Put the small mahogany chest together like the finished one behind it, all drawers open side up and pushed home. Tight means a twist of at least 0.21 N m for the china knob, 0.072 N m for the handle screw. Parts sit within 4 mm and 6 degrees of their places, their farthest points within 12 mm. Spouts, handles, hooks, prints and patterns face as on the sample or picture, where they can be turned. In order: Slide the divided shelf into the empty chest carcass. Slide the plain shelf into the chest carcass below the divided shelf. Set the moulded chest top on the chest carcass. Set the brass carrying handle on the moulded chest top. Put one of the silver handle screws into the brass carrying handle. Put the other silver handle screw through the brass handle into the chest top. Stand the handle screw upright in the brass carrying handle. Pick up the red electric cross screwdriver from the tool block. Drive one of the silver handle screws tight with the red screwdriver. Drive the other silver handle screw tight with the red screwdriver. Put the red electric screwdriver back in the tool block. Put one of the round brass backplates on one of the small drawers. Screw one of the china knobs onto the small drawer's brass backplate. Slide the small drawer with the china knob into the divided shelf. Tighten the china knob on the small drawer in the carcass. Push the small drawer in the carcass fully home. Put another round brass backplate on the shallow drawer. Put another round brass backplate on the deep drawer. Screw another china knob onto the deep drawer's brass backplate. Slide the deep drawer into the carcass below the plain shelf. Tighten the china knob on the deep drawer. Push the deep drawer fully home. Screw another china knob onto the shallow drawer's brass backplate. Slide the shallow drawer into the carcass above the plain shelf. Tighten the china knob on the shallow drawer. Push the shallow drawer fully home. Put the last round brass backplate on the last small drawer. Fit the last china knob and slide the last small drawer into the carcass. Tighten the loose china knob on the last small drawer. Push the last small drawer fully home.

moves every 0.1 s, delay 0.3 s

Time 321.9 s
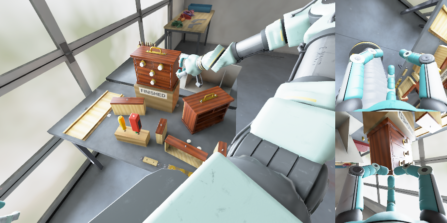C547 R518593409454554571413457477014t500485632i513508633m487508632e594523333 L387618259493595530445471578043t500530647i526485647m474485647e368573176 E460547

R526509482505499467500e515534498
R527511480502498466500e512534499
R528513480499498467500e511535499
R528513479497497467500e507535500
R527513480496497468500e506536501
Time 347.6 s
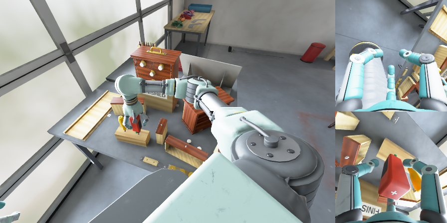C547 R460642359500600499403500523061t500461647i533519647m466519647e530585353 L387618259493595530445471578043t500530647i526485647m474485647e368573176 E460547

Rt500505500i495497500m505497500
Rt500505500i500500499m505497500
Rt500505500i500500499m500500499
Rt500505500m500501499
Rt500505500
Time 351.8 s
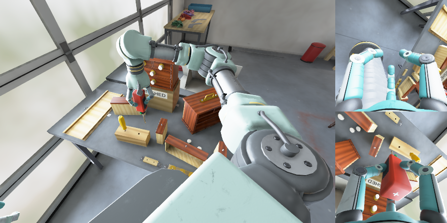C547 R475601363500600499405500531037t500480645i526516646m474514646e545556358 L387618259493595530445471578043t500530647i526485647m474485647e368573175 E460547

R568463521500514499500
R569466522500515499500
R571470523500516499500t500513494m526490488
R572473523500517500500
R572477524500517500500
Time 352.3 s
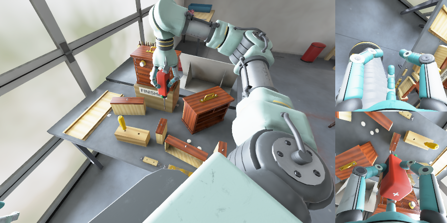C547 R503585372500600500412500548037t500480645i526516646m474514646e568546353 L387618259493595530445471578043t500530647i526485647m474485647e368573176 E460547

R572481525500518500500e536493480
R573484525500519499500e533495480
R573488526500521499500e529497481
R573491527500522499500e523500484
R573496528501524499500
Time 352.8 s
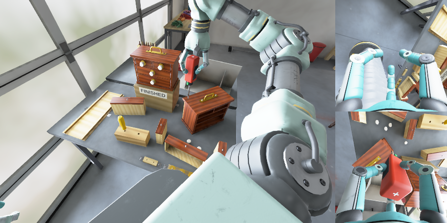C547 R536576384499600499430500571037t500480645i526516646m474514646e586543344 L387618259493595530445471578043t500530647i526485647m474485647e368573176 E460547

R572501529501525499500
R568508529501528499500
R561517530501531500500
R543524525501531499500
R518527517501526499500i475489488m527490487
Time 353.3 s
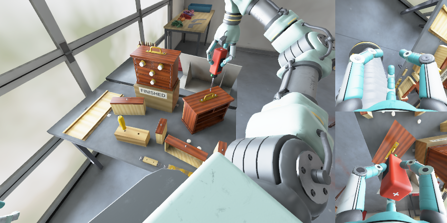C547 R563576395500600499456500590037t500480645i526516646m474514646e595544338 L387618259493595530445471578043t500530647i526485647m474485647e368573176 E460547

R499521508501518499500
R492511502
hold
R498498498
Rt499512495
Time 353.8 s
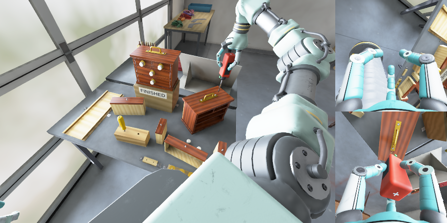C547 R572586402500600500488500599037t500480645i526516646m475514646e594547338 L386618259493595530445471578043t500530647i526485647m474485647e367573175 E460547

hold
hold
hold
hold
hold
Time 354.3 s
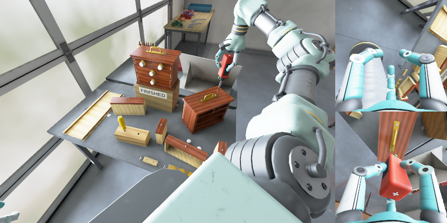C547 R572587403500600500489500599037t500480645i526516646m475514646e594547338 L386617259493595530445471578043t500530647i526485647m474485647e367573176 E460547

hold
R499497497
R498497496
Rt499512494i474490488m528490486
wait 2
R499501497501500500500
R498505495502500500500t499511495
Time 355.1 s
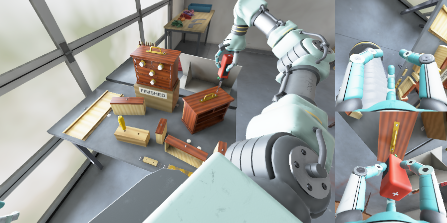C547 R572587402500600500489500599037t500480645i526516646m475514646e595547338 L386618259493595530445471578043t500530647i526485647m474485647e368573176 E460547

R498507495
R498506496
R499504498
R499503498
R500501498
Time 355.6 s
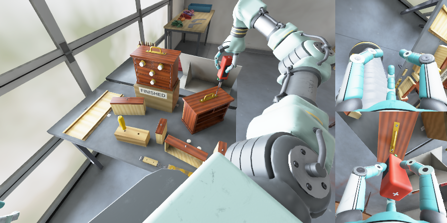C547 R571589402500600501489499599037t500480645i526516646m475514646e596549337 L386618259493595530445471578043t500530647i526485647m474485647e368573176 E460547

Rt499511495m527491487
hold
hold
R500501498
R500503498
hold
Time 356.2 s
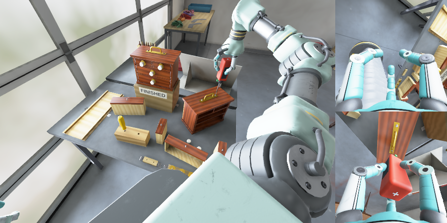C547 R571591402500600502489498599037t500480645i526516646m475514645e597549337 L387618259493595530445471578043t500530647i526485647m474485647e368573176 E460547

Rt499510495m526492488
hold
hold
hold
hold
hold
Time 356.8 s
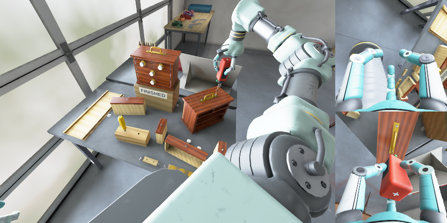C547 R571591402500600502488498599037t500480645i527516646m475514645e597549337 L386618260493595530445471578043t500530647i526485647m474485647e368573176 E460547

Rt499510496
hold
hold
hold
hold
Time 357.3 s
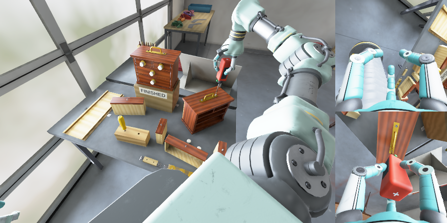C547 R571591402500600502488498599037t500480645i527515646m475514645e597549337 L387618260493595530445471578043t500530647i526485647m474485647e368573176 E460547

hold
hold
hold
hold
hold
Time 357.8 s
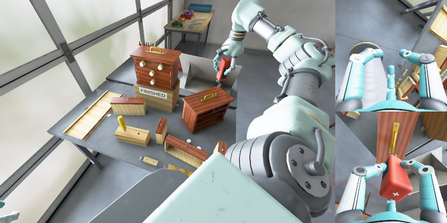C547 R571591402500600502488498599037t500480645i527515646m475514645e597549337 L386618260493595530445471578043t500530647i526485647m474485647e368573176 E460547

hold
Rt499510496i473491487
hold
hold
hold
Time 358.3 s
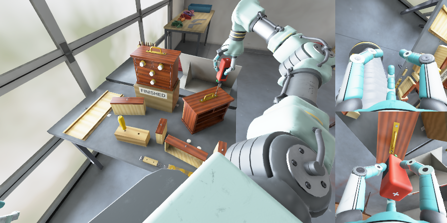C547 R571591402500600502488498599037t500480645i527515646m475514645e597549337 L386618260493595530445471578043t500530647i526485647m474485647e368573176 E460547

Rt499509496i473491488
hold
hold
hold
R501500499
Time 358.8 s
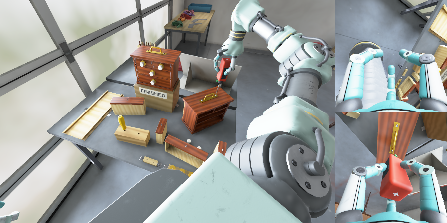C547 R571591402500600502488498599037t500480645i527515645m475514645e597549337 L386618260493595530445471578043t500530647i526485647m474485647e368573176 E460547

hold
hold
hold
hold
hold
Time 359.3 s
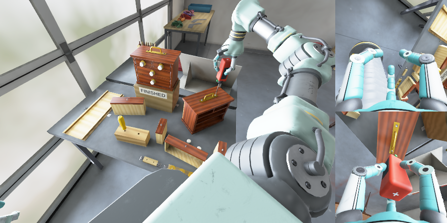C547 R571591402500600502489498599037t500480645i527515645m475514645e597549337 L386618260493595530445471578043t500530647i526485647m474485647e368573176 E460547

hold
Rt499509497i473492488
hold
hold
hold
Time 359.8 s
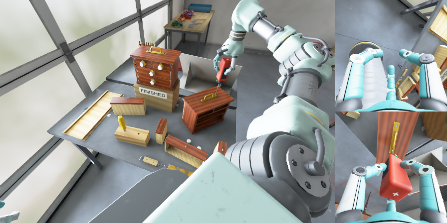C547 R571591402500600502489498599037t500480645i527515645m475514645e597549337 L386618259493595530445471578043t500530647i526485647m474485647e368573176 E460547

hold
hold
hold
hold
hold
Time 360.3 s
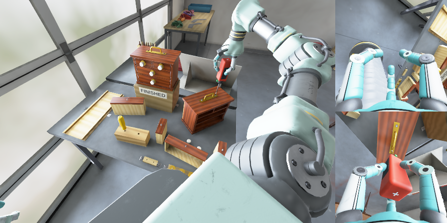C547 R571591402500600502489498599037t500480645i526516645m475514645e597549337 L386618260493595530445471578043t500530647i526485647m474485647e368573176 E460547

hold
hold
R500500498
Rt499509496
Rt499509496
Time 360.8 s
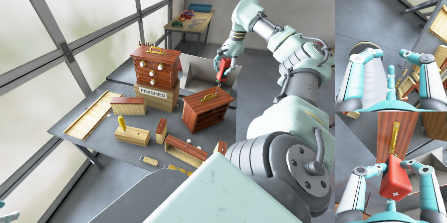C547 R571591402500600502489498599037t500480645i526516645m475514645e597549337 L386618259493595530445471578043t500530647i526485647m474485647e368573176 E460547

Rt499509496
Rt499508496
Rt499508497i473492488
Rt499508497
Rt499508497
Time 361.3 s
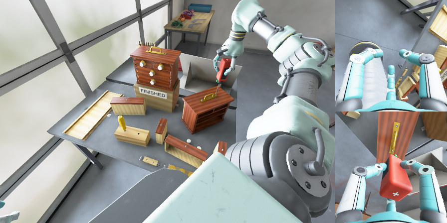C547 R571591402500600502489498599037t500480645i526516645m475514645e597549337 L386618260493595530445471578043t500530647i526485647m474485647e368573176 E460547

Rt499509497
Rt499509497
Rt499508496
Rt499508496
Rt499508496
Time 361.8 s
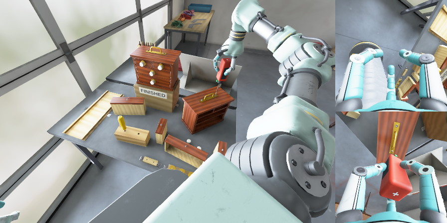C547 R571591402500600502489498599037t500480646i526516645m475514645e597549337 L386618260493595530445471578043t500530647i526485647m474485647e368573176 E460547

Rt499508497
Rt499508497
Rt499508497
Rt499508497i473493488
Rt499508497
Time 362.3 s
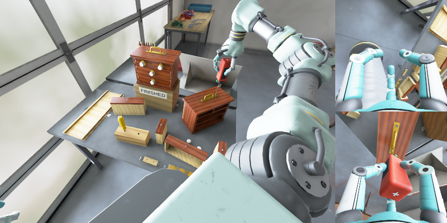C547 R571591402500600502489498599037t500480645i526516645m475514645e597549337 L386618259493595530445471578043t500530647i526485647m474485647e368573176 E460547

Rt499508497
Rt499508497
Rt499508497
R501500499t499508497
R501501499t499508497
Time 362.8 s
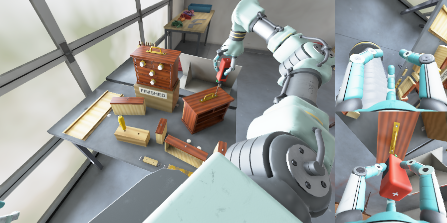C547 R571591402500600502489498599037t500480645i526516645m475514645e597549337 L386618259493595530445471578043t500530647i526485647m474485647e368573176 E460547

Rt499508497
R500501498t499508497
Rt499508497
Rt499508497i473492488m527493488
Rt499508497
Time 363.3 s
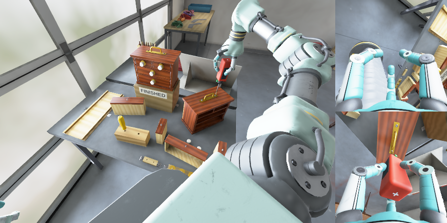C547 R571591402500600502489498599037t500480645i526516645m475514645e597549337 L386618260493595530445471578043t500530647i526485647m474485647e368573176 E460547

Rt499508497
Rt499508497
Rt499508497
Rt499508497
Rt499508497
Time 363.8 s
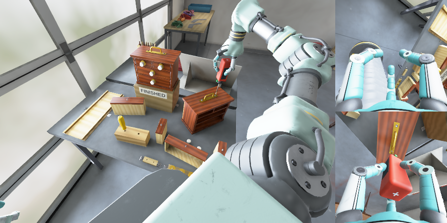C547 R571592402500600502489498599037t500480645i526516645m475514645e597549337 L386618260493595530445471578043t500530647i526485647m474485647e368573176 E460547

Rt499508497
Rt499508497
Rt499508497
Rt499508497
Rt499508497
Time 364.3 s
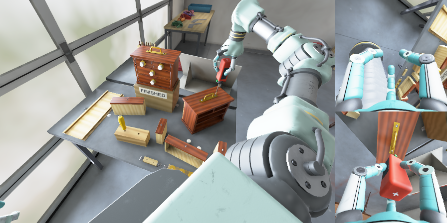C547 R571592402500600502489498599037t500480645i526516646m475514645e597549337 L386618260493595530445471578043t500530647i526485647m474485647e368573176 E460547

Rt499508497
Rt499508497
Rt499508497
Rt499508497
Rt499508497
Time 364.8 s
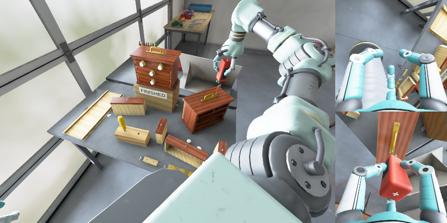C547 R571592402500600502488498599037t500480645i526516645m475514645e597549337 L386618260493595530445471578043t500530647i526485647m474485647e368573176 E460547

Rt499508496
Rt499508496
Rt499508497
Rt499508497
Rt499508497
Rt499508497i472493488
Rt499508497m526491488
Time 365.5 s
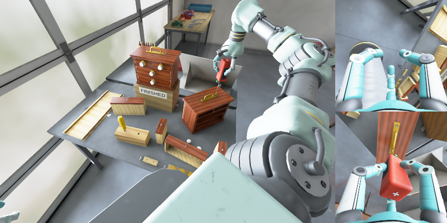C547 R571592402500600502488498599037t500480645i527515645m475515645e597549337 L386618259493595530445471578043t500530647i526485647m474485647e368573176 E460547

Rt499508497i472494488
Rt499508497m526490488
R501501499t499508497
Rt499508497
R501502499t499508497
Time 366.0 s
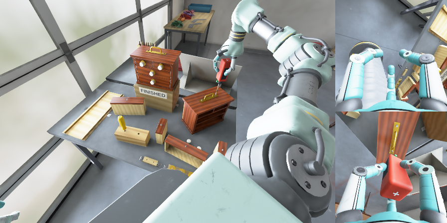C547 R571592402500600502488498599037t500480645i527515646m476515645e597549337 L386618259493595530445471578043t500530647i526485647m474485647e368573176 E460547

Rt499508497m526489487
Rt499508497i471495488m526487487
Rt499508496i470497488m525485487
R500501498t499508496i470499488m523483487
R500501498t499508496i469501489m522480487
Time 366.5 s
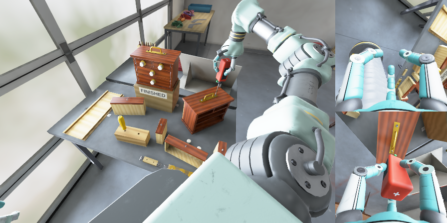C547 R571592402500600502488498599037t500481645i529512645m478519645e597550337 L386618260493595530445471578043t500530647i526485647m474485647e368573176 E460547

Rt499508497i469504490m520477488
Rt499508497m518475488
Rt499509496i469507490m518473487
R500499498t499509496i469508491m516472488
R500498498500502500500
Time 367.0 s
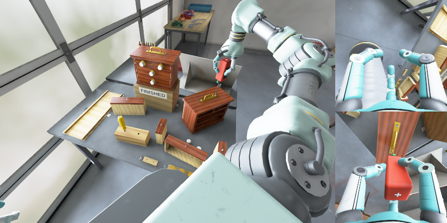C547 R571592402500600502487498599038t500481645i530507644m481524645e597550337 L386618260493595530445471578043t500530647i526485647m474485647e367573176 E460547

R501497499500495500500t500510496i470508491m515471488
R501497499500487500500
R502498499500480500500t500511495m517472486
R502498498500479500500
R502498498500484500500i472506491m518476488
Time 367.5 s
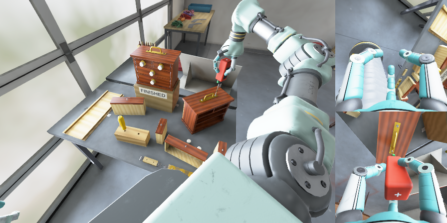C547 R571592402500600502480498598037t500480645i529509645m478519645e597550337 L387618259493595530445471578043t500530647i526485647m474485647e368573176 E460547

hold
hold
Ri477502492m525480486
hold
hold
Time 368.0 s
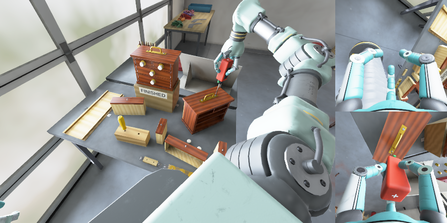C547 R572592402499600502459498591036t500480645i524513645m472513646e597550337 L387618259493595530445471578043t500530647i526485647m474485647e368573176 E460547

R501498499500493500500
R501497499500485500500
R501497499500479500500
R501497499500478500500t499511495i479500493m526485487
R501497499500484500500t499511495i481498493m529487486
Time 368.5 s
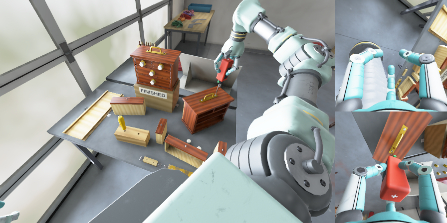C547 R572592402499600501453498588036t500480645i523514645m470511646e597550337 L387618259493595530445471578043t500530647i526485647m474485647e368573176 E460547

Rt499510495i483495493m530489486
Rt499510496i484493493m531490486
Rt499509496i484492493m531492486
R499497498t498509496i484491493
Rt498509495m531493486
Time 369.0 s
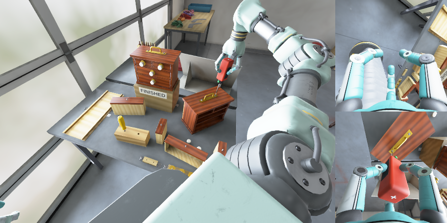C547 R572592402499600501435499576036t500482645i520519645m469507645e597550337 L386617259493595530445471578043t500530647i526485647m474485647e367573176 E460547

R500497498501498500500t498510495i483491492m532494486
R500497498501494500500t498510495i483490492
R500496498500493500500t498509496m531494487
R500495498t498509496
R500492498t498509496i480491491m531493486
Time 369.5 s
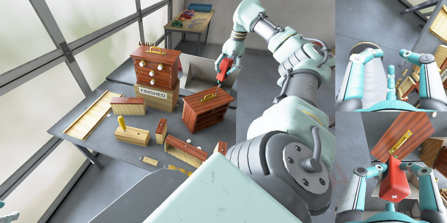C547 R572592402499600501434498575035t500482645i522517645m471510646e597550337 L386618259493595530445471578043t500530647i526485647m474485647e368573176 E460547

R500490498t498509496
R499488498t498509496
R500489498t498509496m530493486
R500492498t498509495
Rt498509495
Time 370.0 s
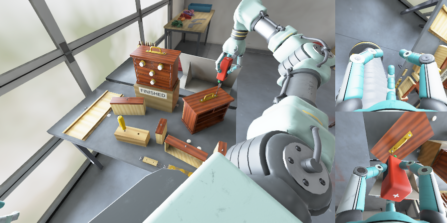C547 R572590402499600501431498572035t500482645i525515646m472512646e596549337 L386617259493595530445471578043t500530647i526485647m474485647e367573175 E460547

Rt498509496
Rt498508497i477492490
R499497498t498508497m529492487
Rt498508497
Rt498508496
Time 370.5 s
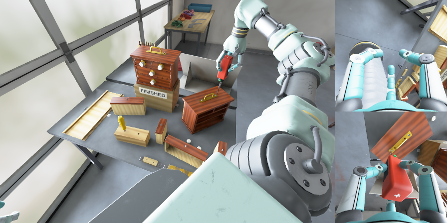C547 R572589402499600501431499572035t500482645i525515646m473513646e596549337 L386618259493595530445471578043t500530647i526485647m474485647e368573176 E460547

Rt498508496m529493486
R500495498t498508496
R500485498501499500500t498508497
R497475496t498507497i476493490m529493487
R486472490501500501500t498507497
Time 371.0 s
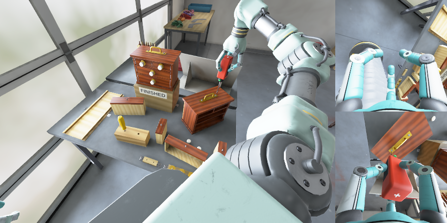C547 R572589402499600501431499572035t500482645i526515646m473513646e596549338 L386618259493595530445471578043t500530647i526485647m474485647e368573176 E460547

R473477484t498507497
R463486478t498507497
R458493476t498507497
R457498475501500501500t498507497i475493489
R459502476t498507497
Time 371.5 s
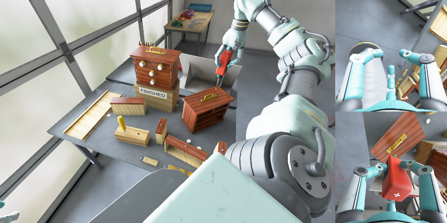C547 R563581398498600502430497572036t500482645i526515646m474514646e595547338 L386618259493595530445471578043t500530647i526485647m474485647e367573176 E460547

R470510482t498507497
R482516489t498507497
R493515494t498506497m529494487
Rt498506497i475494489
Rt498506497
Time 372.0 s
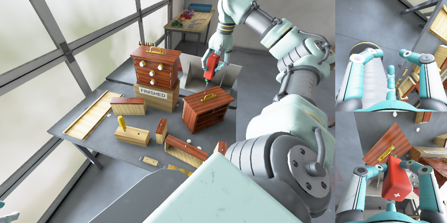C547 R550585391498600503431496572036t500482645i526515646m474514646e595548338 L387618259493595530445471578043t500530647i526485647m474485647e368573176 E460547

Rt498506497i474494489
Rt498506498
Rt498506498
Rt498506498
Rt498506497
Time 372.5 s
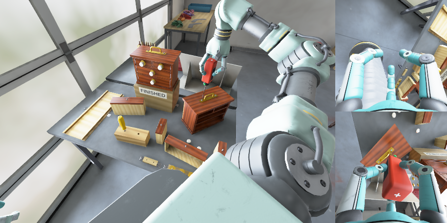C547 R550586390497600502431496572036t500482645i526515646m474514646e596549338 L387617259493595530445471578043t500530647i526485647m474485647e368573176 E460547

Rt498506497
Rt498505497
R500500499t498505497
R499504499499500500500t498505498
R499507499t498505498
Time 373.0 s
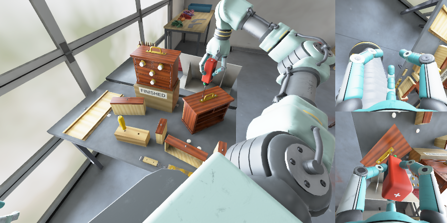C547 R550586390497600502431496572036t500482645i526515646m474514646e596549338 L387618259493595530445471578043t500530647i526485647m474485647e368573176 E460547

R499508499t498505498i473494488m530494486
R500506499t498505498
R500505499t498505498
R500502498t498505498
Rt498505498
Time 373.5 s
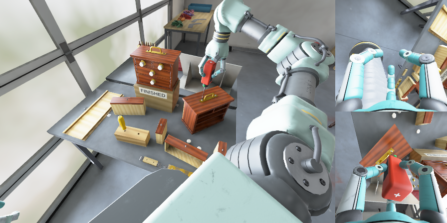C547 R550590391497600501431497572036t500482645i526515646m474514646e596549338 L387618259493595530445471578043t500530647i526485647m474485647e368573176 E460547

Rt498505498
R500498498t498505498
Rt498505498
Rt498505498
Rt498505498
Rt498505498
Rt498505498
R500501498t498505498
R500503498t498505498
Rt498505498
R501503499499500500500t498505498m530495487
